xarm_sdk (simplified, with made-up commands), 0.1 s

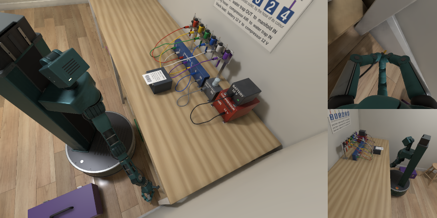R 448 -387 73, 27 -70 -66, -69 -62 37, 0, tips 0 -10 149, 1 0 144, -10 6 150. Base. Camera 441 -419 1432, 3 55 -84, 99 9 9
arm.set_servo_cartesian([448.0, -387.4, 73.4, 150.6, -40.5, -28.0])
arm.set_gripper_position(0)
arm.move_thumb(0.0, -10.3, 148.7)
arm.move_index(0.8, 0.5, 144.5)
arm.move_middle(-9.6, 5.6, 150.0)
base.move(0.0, 0.0, 0.0)

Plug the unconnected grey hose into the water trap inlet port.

arm.set_servo_cartesian([448.5, -387.7, 47.3, 150.5, -40.6, -28.0])
arm.set_gripper_position(98)
arm.move_thumb(0.0, 10.0, 136.1)
arm.move_index(-16.2, -9.5, 129.1)
arm.move_middle(18.5, -10.5, 125.8)
